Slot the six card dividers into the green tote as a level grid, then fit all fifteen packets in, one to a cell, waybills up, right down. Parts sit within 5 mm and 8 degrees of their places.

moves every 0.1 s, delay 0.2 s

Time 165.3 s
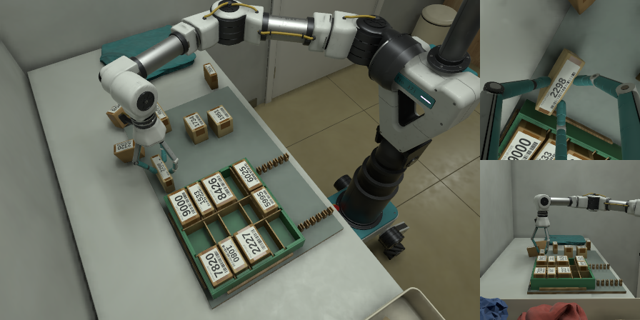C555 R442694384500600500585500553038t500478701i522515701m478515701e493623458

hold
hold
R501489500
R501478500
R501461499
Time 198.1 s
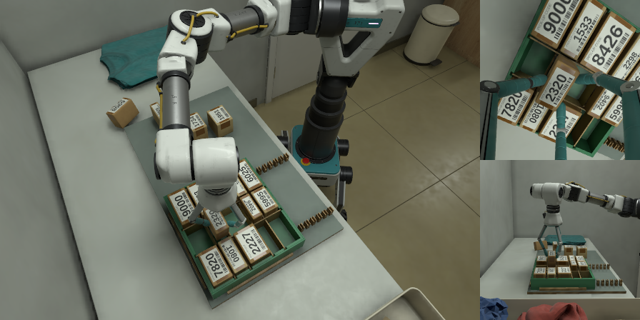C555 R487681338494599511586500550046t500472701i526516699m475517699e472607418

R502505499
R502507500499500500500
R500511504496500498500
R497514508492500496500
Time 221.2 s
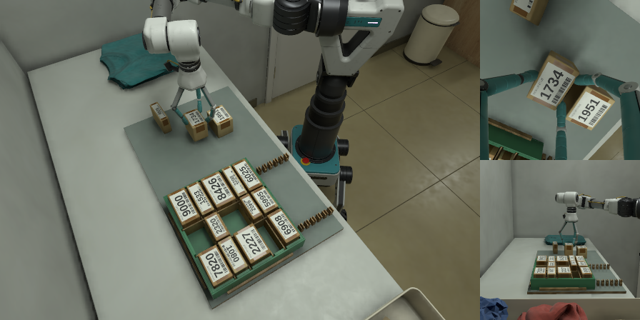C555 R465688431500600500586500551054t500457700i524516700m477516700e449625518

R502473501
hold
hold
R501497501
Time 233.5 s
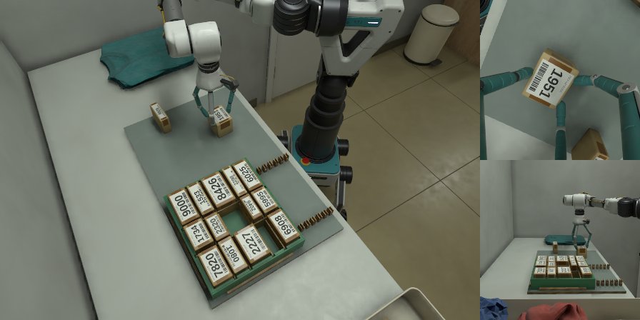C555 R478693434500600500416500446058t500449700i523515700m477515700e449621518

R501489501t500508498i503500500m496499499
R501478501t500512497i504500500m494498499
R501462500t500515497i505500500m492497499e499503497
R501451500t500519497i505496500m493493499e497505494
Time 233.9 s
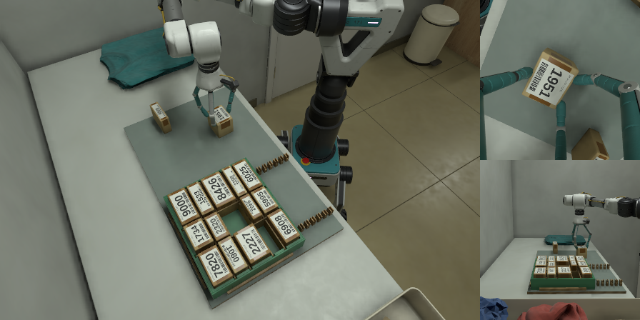C555 R478693434500600500416500446059t500448700i524515699m477516700e449621518

R502451500t500520498i506491500m495489500
R502459501t500520499i506486500m498485500
R502473501
hold
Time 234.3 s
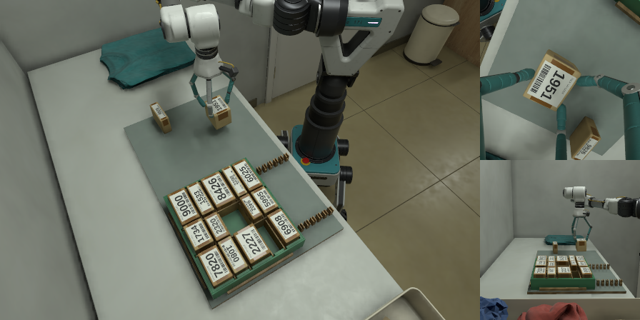C555 R478680434500600500416500446062t500452698i525520699m473519699e448622516

Rt500503501i499496500m502496500
Rt500505500i499494499m503494499
Rt500508501i498491499m503491499
Rt500514499i498489498m503489498
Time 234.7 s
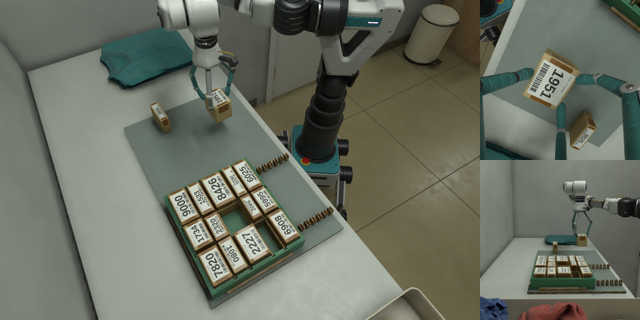C555 R478673434500600500416500446062t500450700i526517700m474517700e448623514

R502495497t500518499i498488498m502487498
R503488490t500523497i498488498m502487498
R505483476
R507482457499500500500
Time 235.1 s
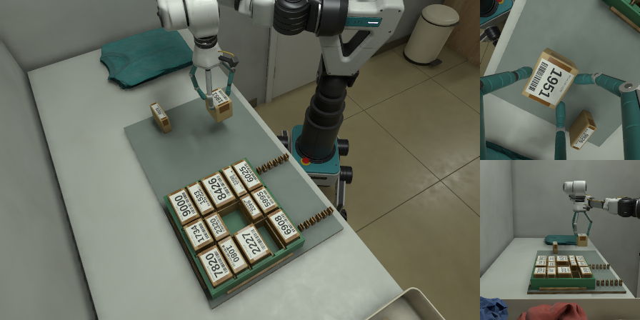C555 R478673433500600500416500446061t500448700i525515700m475515700e448623514

R510486440498501499500t500506499i500499500m500499500
R512491428497501499500t500510499m499498500
R513495422497501499500t500514498i500498500m499497499
R514498420496501499500t500518498i500495500m500493499
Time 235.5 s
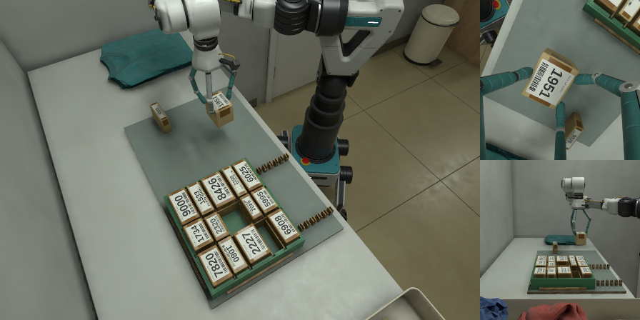C555 R479668422501600499415500447061t500449700i525515700m475516700e444624499

R514498418496501499500t500520497i501491499m500490498
R514499418496501500500t500521498i501487498m501486498e511511425
R514498418496501500500
R514498419496501500500
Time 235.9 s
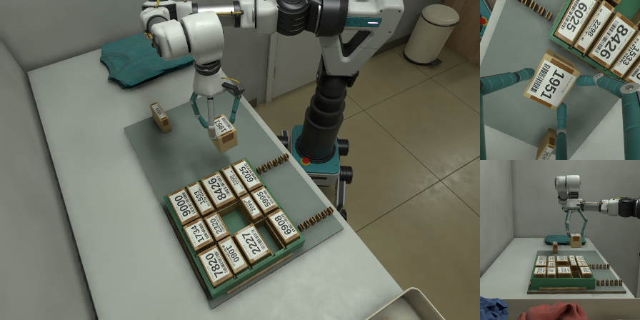C555 R483668396502600497415500448062t500451699i525519700m474518700e443630471

R514498419496501499500
R514499420496501499500e524495443
R512500427496501500500e524492450
R510500439496501500500
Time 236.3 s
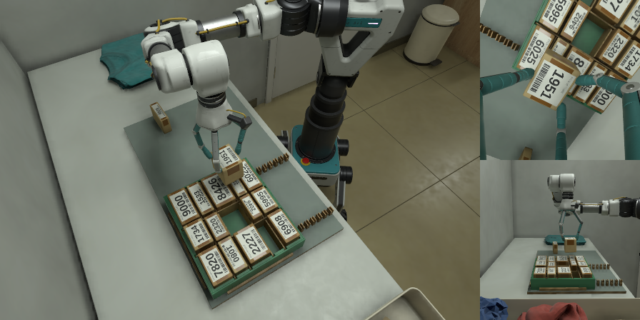C555 R488668370504600494414500449061t500451699i525518699m474518699e450632447

R507506457
R504518475
R502526489
R501527497
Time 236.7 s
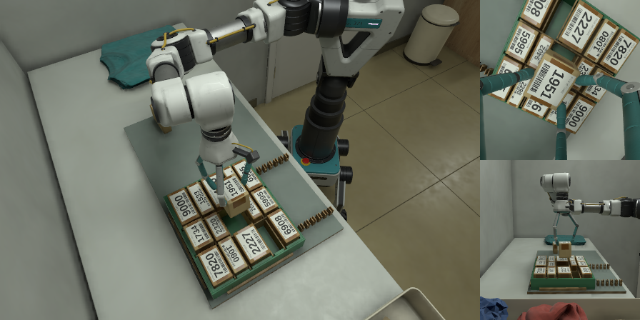C555 R492669348505599491414499450061t500451699i525518699m474518699e458630431

R500520500
hold
R501504501499500500500
hold
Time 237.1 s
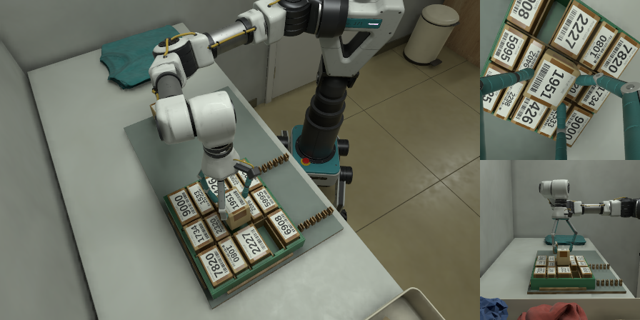C555 R492677345504599490414499450061t500451699i525518699m474518699e458633431

hold
hold
R502504502499500501500
R502508502
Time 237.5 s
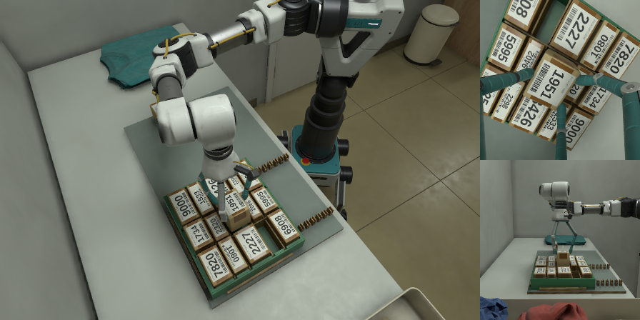C555 R492678345504599489414498450061t500451699i525518699m474518699e457634432

R502509503
R500506504
R500505503
R501507502
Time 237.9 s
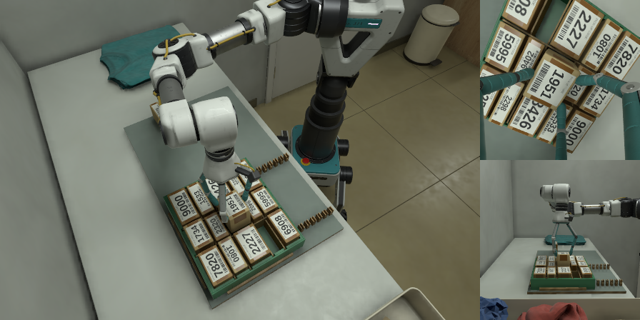C555 R492681345504599489414497450061t500451699i525518699m474518699e457634432

R503511498504500502500
R505514494508500504500
R506515493509500505500
R506514493508500505500
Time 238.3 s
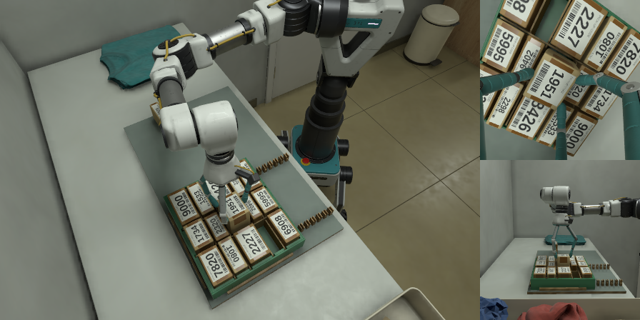C555 R492684345503599490414497450061t500451699i525518699m474518699e457635433

R504509497
hold
hold
hold
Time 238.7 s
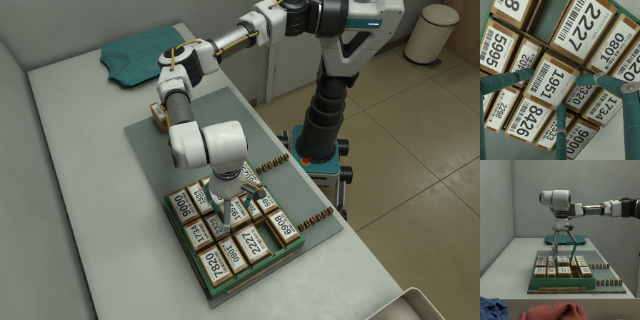C555 R493689344498600499414498449061t500451699i525518699m474518699e461636426

Rt500502500i500497500m500497500
R501498501t500501500i500499500m500499500
R501496501t500500499i501500500m499500500
R501493501t500501500i501501500m499501500
R501485501t500499500i502501500m498501500
R501479501i503501500m497501500
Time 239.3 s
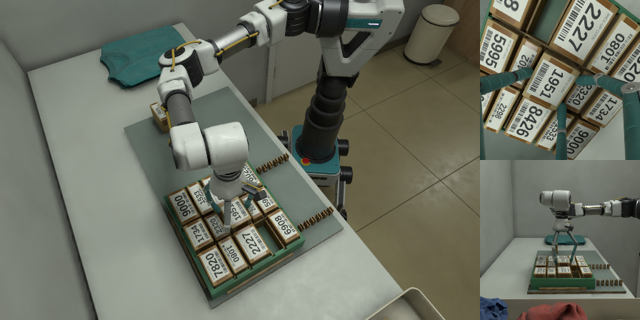C555 R493689344498600499414497449064t500448699i525518699m474519699e462636426

R501480501t500496500i508503500m492503500
Rt500490500i517507500m483507500
Rt500486500i522510500m479510500
Rt500488500i519509500m482509500
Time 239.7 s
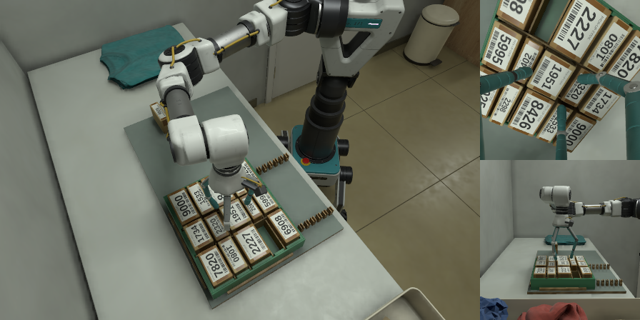C555 R493683344498600498414497449073t500446699i531521699m469521699e462634425

Rt500494500
Rt500500501i504502500m495501500
R499498504t500508500i493495500m507495500
R495497510t500512500i490494500m510494500
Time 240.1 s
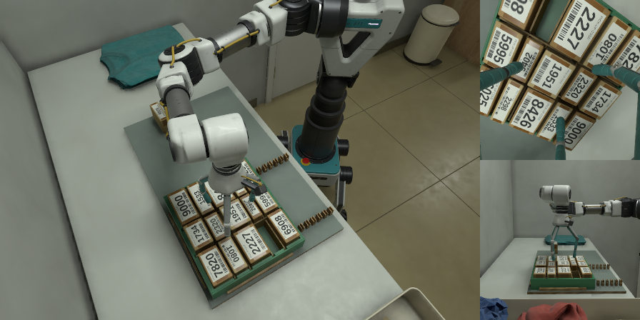C555 R493683344498600499414497449113t500432699i552531700m449531700e462634425

R487497523t500511500i490494500m510494500
R476497539500499500500t500511500i490494500m510494500
R467498555t500512500i490494500m510494500
R460498566t500512500i490494500m510494500
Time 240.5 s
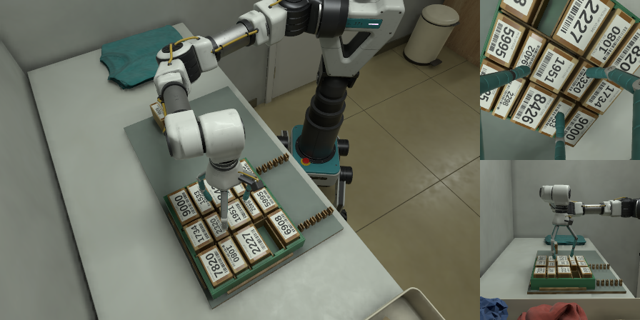C555 R490683347498600498414497449089t500445700i542525700m458524700e460634427

R456498571501499499500t500512500i496497500m504497500
R455498573t500511500i495497500m505497500
R454498574t500505499i492496499m508496499
R454498574501499500500t500516496i475486493m525486493
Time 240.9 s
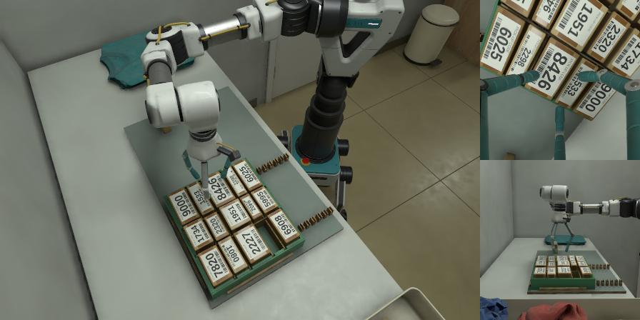C555 R475682370498600498415497448062t500462700i532518700m468518700e447633453

R454498574501499500500t500505499i495497499m505497499
R455498574501499499500t500499501i507504501m493504501
R454498574501499499500i514508504
R454498574501499499500
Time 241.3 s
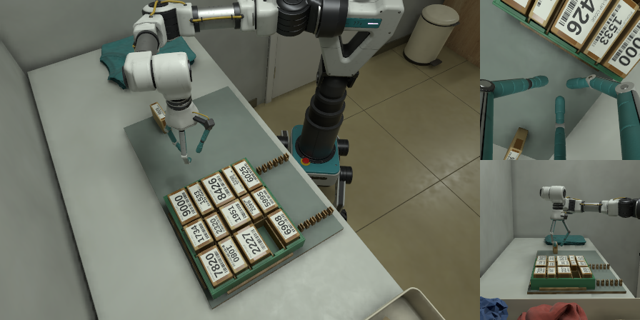C555 R459682393498600498415498447041t500470698i522513698m478513698e442630480

R454498574m498501501e512485576
R454498574501499500500
R456500571501499500500
R458505569501499500500
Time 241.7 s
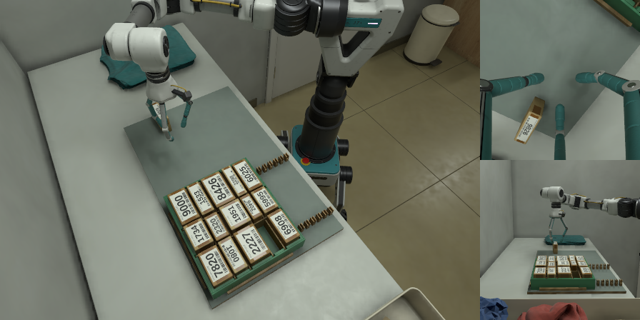C555 R446682414499600499416499446055t500466699i529517700m471517699e444625500

R465509558
R473513544
R483512528
R491508515
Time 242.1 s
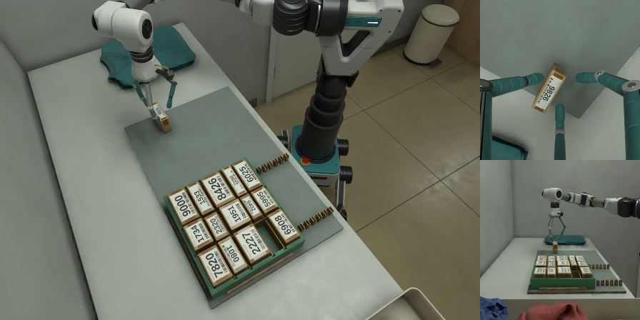C555 R432684435500600500416499446055t500466699i529517700m471517700e450621521

Re501504502
hold
hold
hold
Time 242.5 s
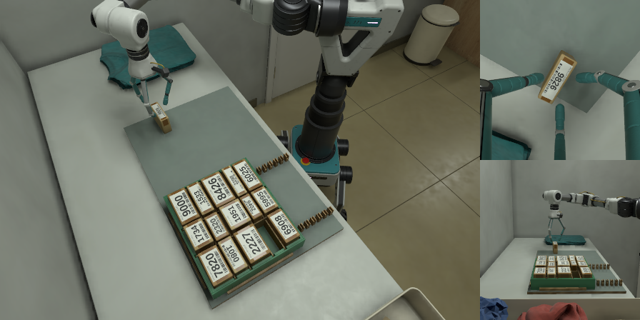C555 R429687440499600500416499446055t500466699i529517700m471517700e453620526

R502505500500499499500
R502512500
R501516500
R501515500
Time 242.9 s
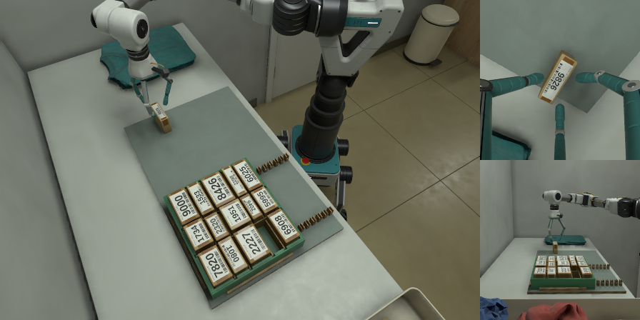C555 R429688440500600500416500445055t500466699i529517700m471517700e453621526

R501510501
hold
hold
hold
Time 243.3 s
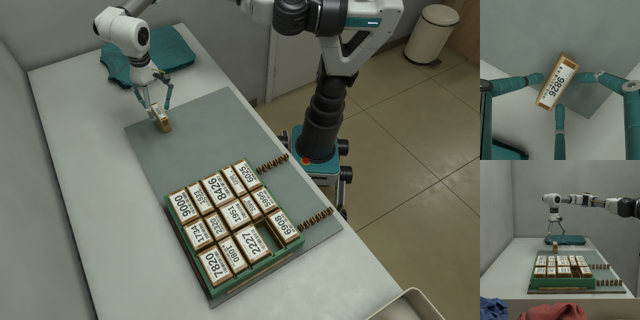C555 R429693440500600500417500445055t500466699i529517700m471517700e453621526

hold
Rt500514500i492495500m508495500
hold
hold
Rt500509499i495497499m506496499
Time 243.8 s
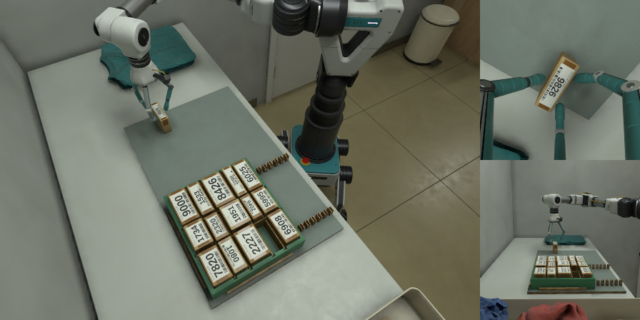C555 R429693440500600500417500445044t500473700i525515700m474515700e453621526

Rt500513498i493494498m508494498
Rt500517497i491492498m510492497
Rt500519496i489489497m512489496
Rt500520495i487486496m513485495
